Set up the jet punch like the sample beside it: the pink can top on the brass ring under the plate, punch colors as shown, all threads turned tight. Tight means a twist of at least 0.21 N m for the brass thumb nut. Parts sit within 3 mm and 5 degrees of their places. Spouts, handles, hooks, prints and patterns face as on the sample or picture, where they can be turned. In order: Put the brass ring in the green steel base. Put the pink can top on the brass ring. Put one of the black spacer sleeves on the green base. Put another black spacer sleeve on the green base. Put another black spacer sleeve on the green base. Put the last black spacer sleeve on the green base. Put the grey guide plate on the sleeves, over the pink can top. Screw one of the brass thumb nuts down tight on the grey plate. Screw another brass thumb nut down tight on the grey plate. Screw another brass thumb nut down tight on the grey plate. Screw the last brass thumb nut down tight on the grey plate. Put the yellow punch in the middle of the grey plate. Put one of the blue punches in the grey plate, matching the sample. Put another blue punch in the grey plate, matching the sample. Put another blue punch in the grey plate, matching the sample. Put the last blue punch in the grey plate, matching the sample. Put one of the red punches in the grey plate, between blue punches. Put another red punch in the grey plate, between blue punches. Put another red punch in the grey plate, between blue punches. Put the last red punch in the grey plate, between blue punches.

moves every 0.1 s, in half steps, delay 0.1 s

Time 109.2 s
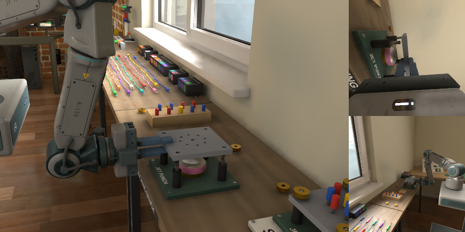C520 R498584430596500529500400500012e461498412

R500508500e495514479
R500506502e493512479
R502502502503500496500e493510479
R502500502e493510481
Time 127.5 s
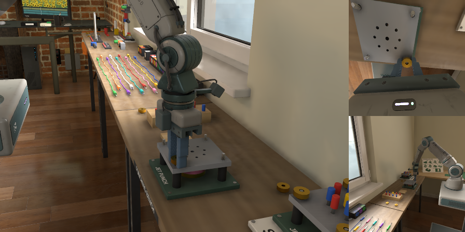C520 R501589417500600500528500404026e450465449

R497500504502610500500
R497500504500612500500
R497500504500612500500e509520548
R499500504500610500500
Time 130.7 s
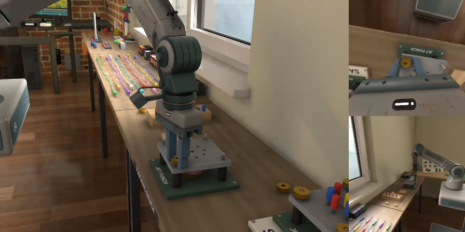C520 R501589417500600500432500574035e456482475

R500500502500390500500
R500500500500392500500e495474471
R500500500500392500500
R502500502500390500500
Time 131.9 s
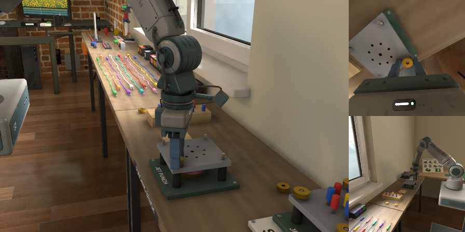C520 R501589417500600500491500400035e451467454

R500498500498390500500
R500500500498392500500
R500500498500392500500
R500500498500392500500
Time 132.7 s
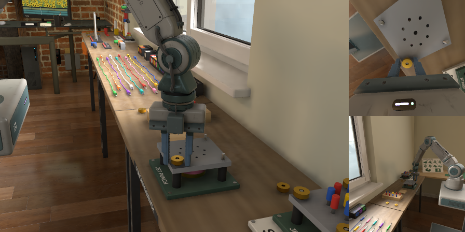C520 R501589417500600500600500496035e448463436

R500500500500394500500
R500500500500400502500
R500500498500414500500
R500500500500448500500
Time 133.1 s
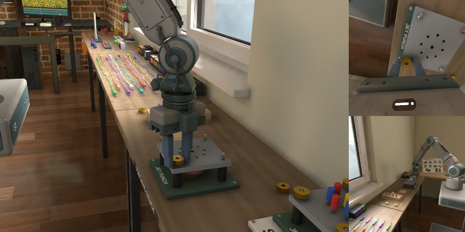C520 R501589417500600500570500571035e446463427

R498500500500482500500
hold
hold
R500500500500536500465
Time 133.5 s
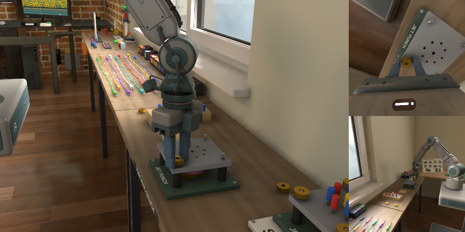C520 R501589417500600500564500577035e445463426

R500500500500574500500
R500500502500596500500
R500500502500604500500e509502544
R500500502500608500500
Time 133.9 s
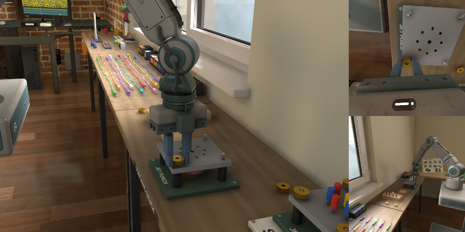C520 R501589417500600500595500532027e446463431

R500500502500608498500
R500500502500606498500
R500500502500606500500
R498500502500608500500e511508544
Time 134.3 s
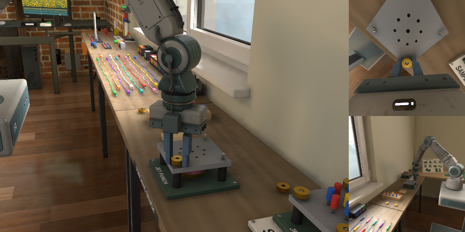C520 R501589417500600500589500455027e448463439

R498500502500608500500
R498500502502608500500
R497500504502608500500
R497500504500608500500e509516546
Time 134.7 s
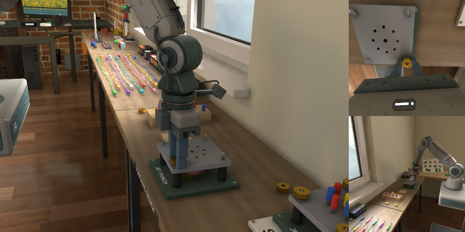C520 R501589417500600500520500402027e451466450

R497500504500606500500
R497500504502606500500
R497500504502608500500
R497500504502608500500e509522544
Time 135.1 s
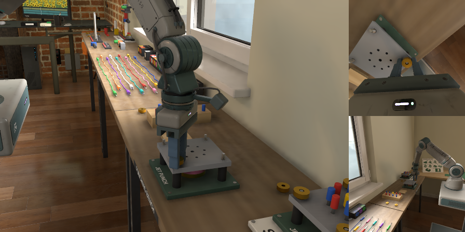C520 R501589417500600500444500417027e452469458

R497500506502608500500
R497500506502608500500
R497502506502606500500
R497502506502606500500
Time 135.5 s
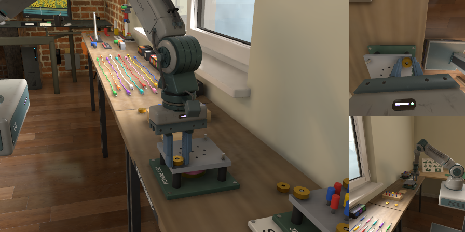C520 R501589417500600500402500482027e454474467

R497502506502608500500e508530538
R497502506502608500500
R499502506500608502500
R499502506502608502500
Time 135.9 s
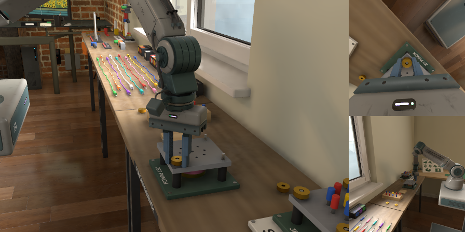C520 R501589417500600500413500550027e455479472

R499502506502606500500
R499502506502606500500e504528527
R499502506502608500500
R499502506500608500500
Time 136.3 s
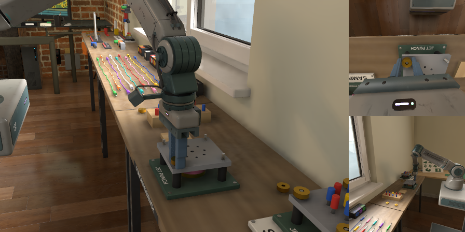C520 R501589417500600500474500597027e457485478

R499502506500606500500e504530523
R499502506502600500500
R499502506502586500500
R499502506502552500500
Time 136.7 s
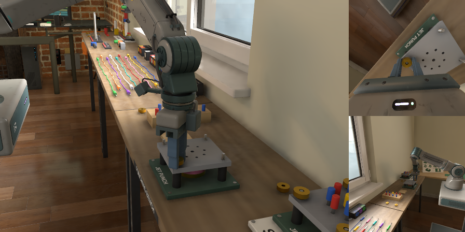C520 R501589417500600499548500588027e457491482

hold
R499502506502502500500
hold
R499502506502494500510
R499502506502462500508e498494498
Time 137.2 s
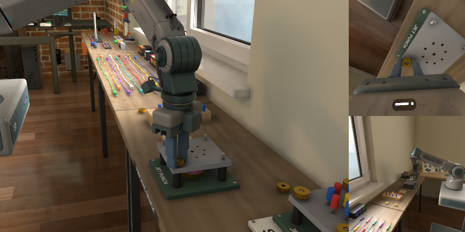C520 R501589417500600499561500579027e457492483

R497502504502428500500
R498500498500406500500
R500500498500394500500e497476481
R500500498500392500500
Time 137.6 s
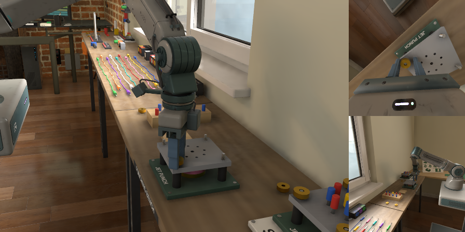C520 R501590417500600500521500598035e457489482

R498500498500392500500
R500500498500392500500
R500500500500390500500e496474477
R500500500500390500500
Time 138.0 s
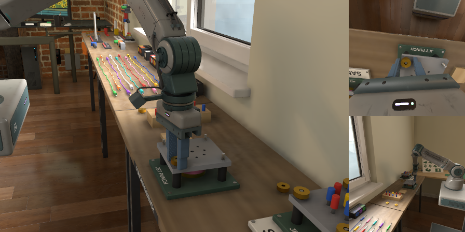C520 R501590417500600500436500577035e456482475

R500500502500392500500
R500498500500392500500
R500498500500392500500e495476471
R500500500500392500500
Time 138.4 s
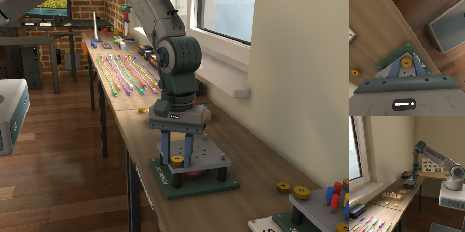C520 R501590417500600500401500517035e455477470

R500500500500392500500
R500498500500390500500
R500500500500390500500
R500500500500392500500e493482467
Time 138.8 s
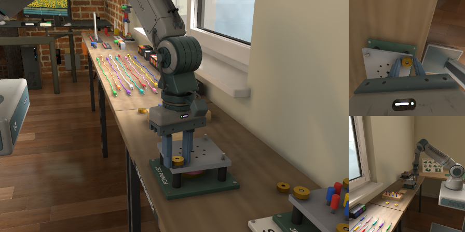C520 R501589417500600500426500433035e453471460

R500500500500392500500
R500500500500392500500
R500498498500392500500
R500498498500392500500
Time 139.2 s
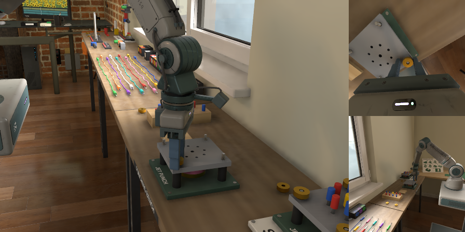C520 R501590417500600500497500400035e451467452

R500500500498392500500
R500500500498392500500e491490466
R498500500500392500500
R500500500500392500500
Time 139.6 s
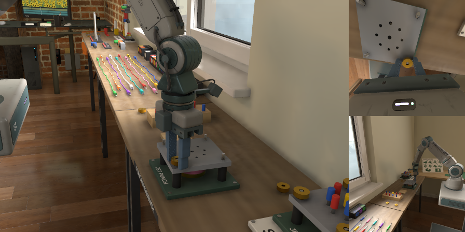C520 R501590417500600500570500428035e449464444

R500500498500392500500
R500500500500392500500
R500498500500392500500e491496466
R500498500500392500500
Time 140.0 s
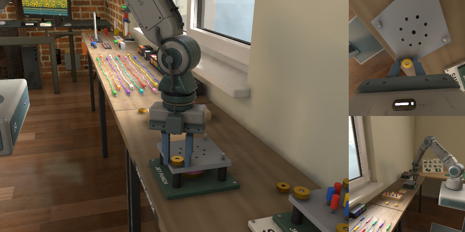C520 R501590417500600500600500490035e448463436

R500500500500392500500
R500500498500400500500
R498500498498414500500
R500500502498448500500
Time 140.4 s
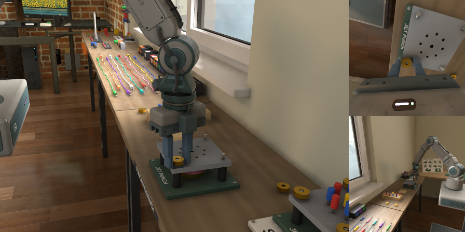C520 R501589417500600500577500563035e446463429

R500500502500482500500
hold
hold
R500500500500536500465
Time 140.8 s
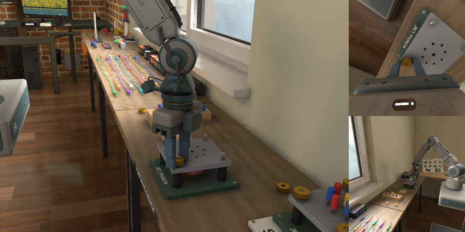C520 R501590417500600500561500580035e445463426

R500500500500574500500
R500500502500596500500
R500500502500606500500e511500544
R500500502500608500500
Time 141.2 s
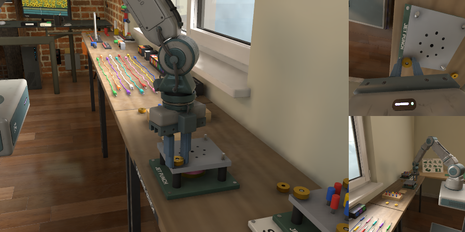C520 R501590417500600500589500546027e446463431

R500500502500608500500
R500500502500608498500
R500500502500608498500e509506544
R498500502502608500500
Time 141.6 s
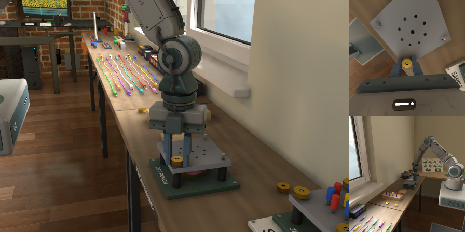C520 R501590417500600500591500458027e449464442

R498500502502610500500
R498500502500610500500
R498500502500608500500e509514546
R497500504500608500500
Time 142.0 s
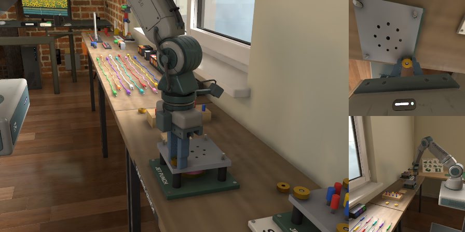C520 R502590417500600500542500409027e451465448

R497500504500608500500
R497500504502608500500
R497500504502608500500
R497500506502608500500e509524544
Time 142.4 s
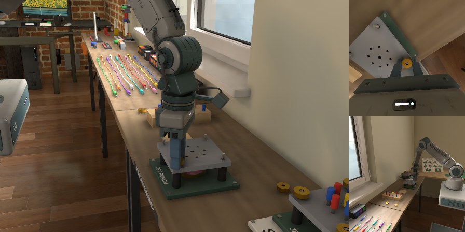C520 R502590417500600500464500407027e452469457

R497500506502608500500
R497500506502610502500
R497502506502610502500
R500502502500608500500
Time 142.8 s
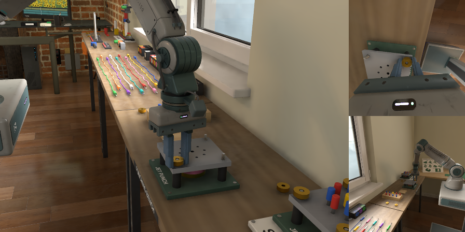C520 R501590417500600500408500462026e454474465

R500502502500608500500e506528537
R498502502500608500500
R498502502500608500500
R498502502500610500500e505530531
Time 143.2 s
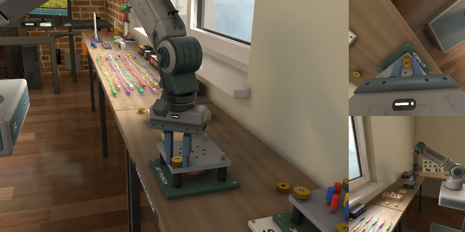C520 R502590417500600500412500548025e456481474

R495502503500610500500
R495502503500608500500
R495502503500608500500e504530527
R495502505500610500500
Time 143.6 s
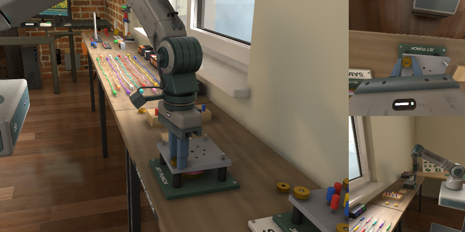C520 R502590417500600500465500594025e457485478

R493502505502608500500
R493502505502600502500e503524519
R493502505502588502500
R495502507502554502500
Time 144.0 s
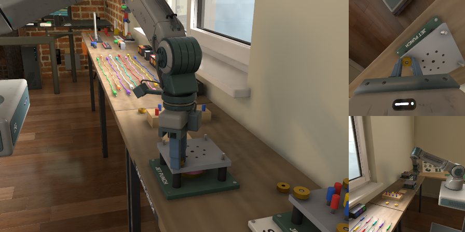C520 R502590416501600499541500591025e457491483

R495502507
hold
hold
R495502507502462502510e498494498
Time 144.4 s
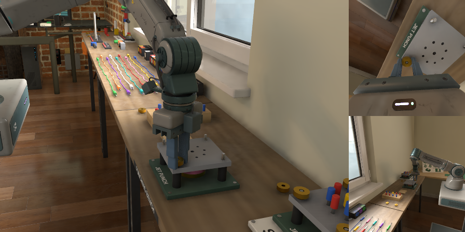C520 R502590416501600499562500579025e458493484

R495502507502424502500e497484491
R496500499500402500500e499478484
R500500498502394500500
R500500498500390500500
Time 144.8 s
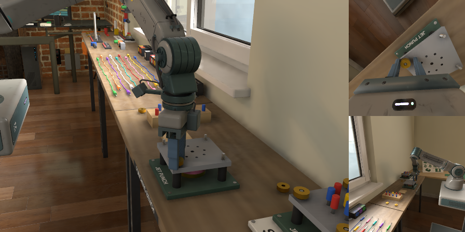C520 R501590417500600500511500599035e457489481

R500500498500390500500
R498500498500390500500e496474477
R500500500500390500500
R500500500500390500500
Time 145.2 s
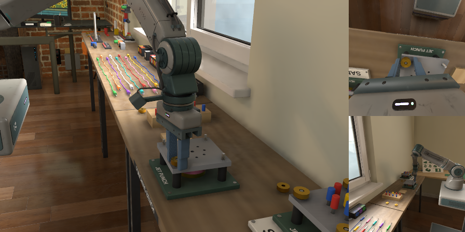C520 R501590417500600500443500582035e456484477

R500498500500390500500e494472473
R498498500500390500500
R500500502500388500500
R500500500500388500500
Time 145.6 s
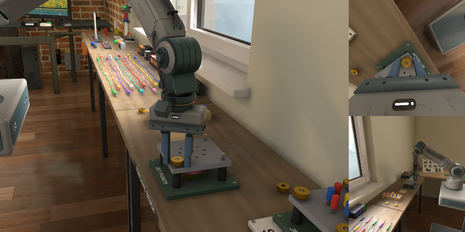C520 R501590417500600500400500505035e455476469

R500500498500390500500e493478468
R500498500500390500500
R500500500500390500500
R500498500500390500500
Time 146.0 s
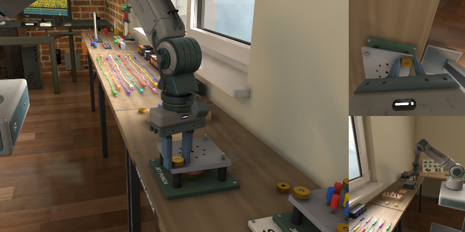C520 R501590417500600500421500438035e454473463

R500500500500392500500
R500500500500398500500
R500500498500412500500e494488473
R500498498500446500500
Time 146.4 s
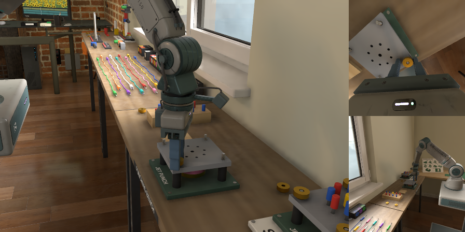C520 R501590417500600500497500400035e452467453

hold
R500500500
hold
R500500502500506500465
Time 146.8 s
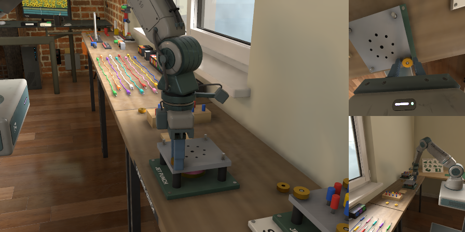C520 R501590417500600500513500401035e452467452

R500500500500532500500
R499500504500564500500
R499500504500584500500
R499500504500592500500
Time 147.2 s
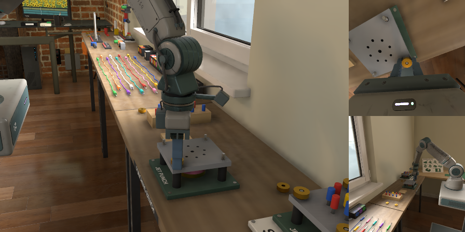C520 R501590417500600500481500402026e452469456

R499500504500596500500
R497500504502598500500e508522540
R497500504502598500500
R499500504500598500500
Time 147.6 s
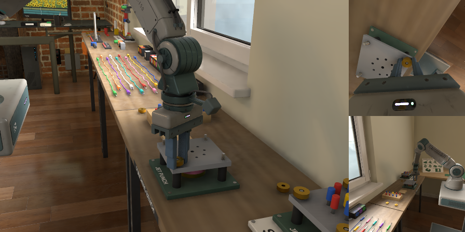C520 R501590417500600500428500430026e454472462

R499500504500598500500
R499500504500596500500
R499500504502590500500
R499500506502578500500e506522527
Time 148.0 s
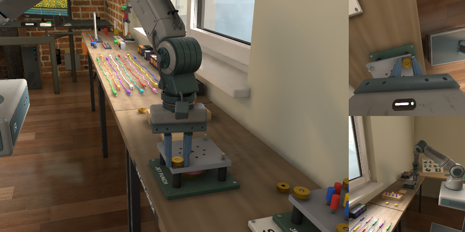C520 R501590417500600499400500502026e455477470

R499500506502548500500
R499500506500518500500
hold
hold
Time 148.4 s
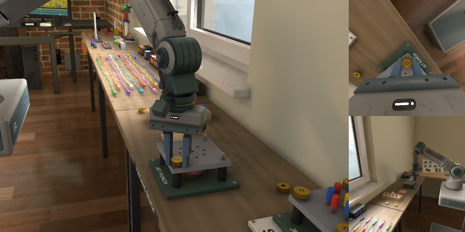C520 R501590417500600500405500531026e456479472

R497500504502534500500
R497500504502570500500
R497500506502584500500
R497500506502580500500e504524525
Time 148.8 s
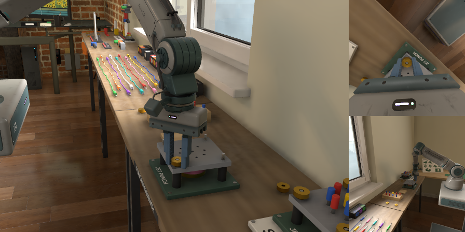C520 R501590417500600500415500553026e456481474

R497500506502552500500
hold
hold
R497500506500500502500
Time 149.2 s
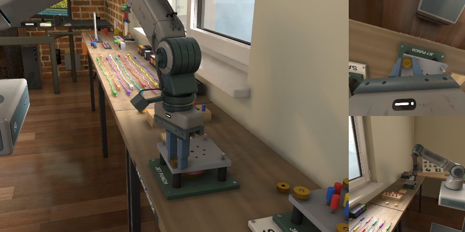C520 R502590417501600500441500581026e457484477

hold
hold
R497500506502528500500
R497500506502554500500
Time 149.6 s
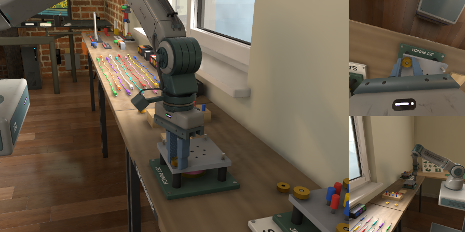C520 R502590417500600499441501581026e457484477

R497500506502542500500
hold
hold
R497500506500532502500
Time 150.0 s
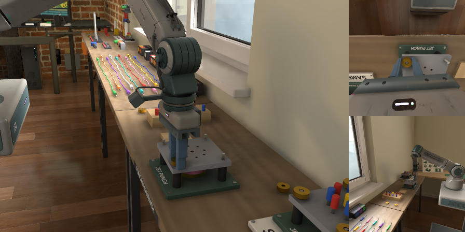C520 R502590417500600500463500593026e457486479

R497500506502558502500
R497502506502544500500
R497502506502518500500
hold
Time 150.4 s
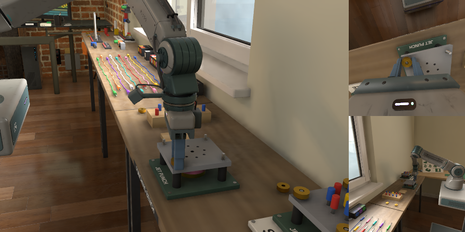C520 R502590417500600500490500599027e457488480

hold
R497502506500500500511
hold
hold
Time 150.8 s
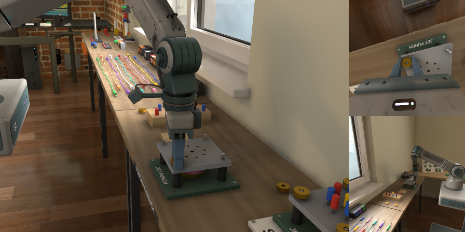C520 R501590417500600500490500600037e457488480

hold
R500498500
R502484498500496502500
R509470497500486502500
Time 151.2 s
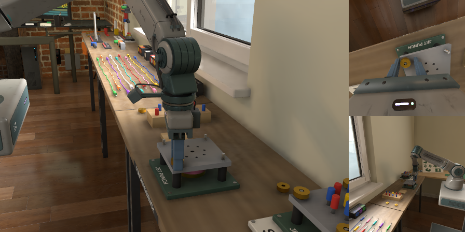C520 R501590418500600500490500600038e457487481

R522470500500464502500e499492494
R536476500499444504510e504498486
R549490500497428506500e511508480
R555498501497420504500e514512478
